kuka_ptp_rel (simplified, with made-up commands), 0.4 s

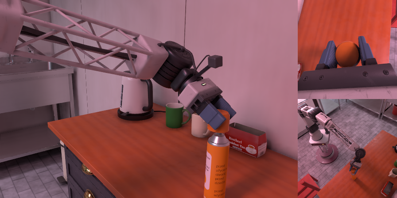R joints -47 8 60 39 -57 71 -83, 829 641 241, 70 -42 -58, -51 -86 0, 45. Camera 755 11 467, -15 95 -28, 99 16 0

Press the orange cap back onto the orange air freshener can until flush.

PTP_REL {A1 0.18, A2 0.48, A3 0.59, A4 0.43, A5 -0.58, A6 -0.95, A7 1.39}
GRIP(43.0)
